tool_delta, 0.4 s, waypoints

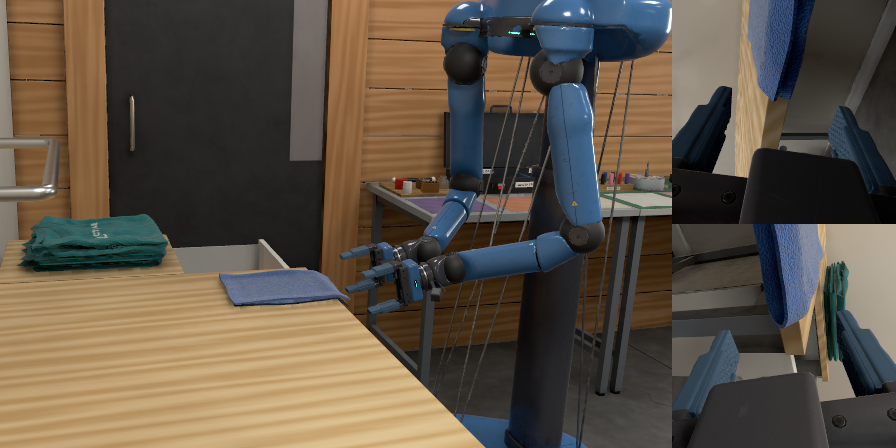R 56 578 1894, -93 22 -30, -21 -98 -7, 82. L 107 578 1741, -92 22 -31, 21 97 7, 82. Base. Camera 1384, 1 23 97, 100 -4 0

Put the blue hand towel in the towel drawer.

R499514567475501500500 L507488564525499500500 B500500500
